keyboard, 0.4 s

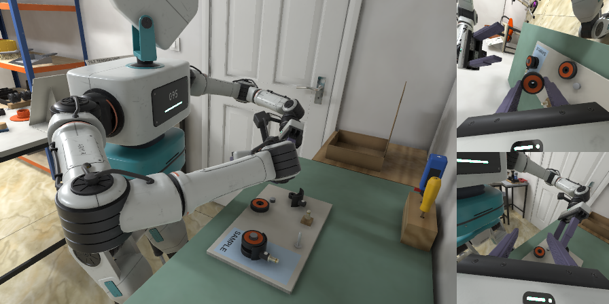R 70 349 691, -12 45 88, 99 -4 16, 77. L 170 430 761, -25 53 -81, -23 78 58, 58. Base. Camera 1372, 2 43 90, 100 -4 0

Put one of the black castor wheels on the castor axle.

R> d14 f15 s12 i10 e11 j8 L> a8 r18 w10 k16 j4 x10
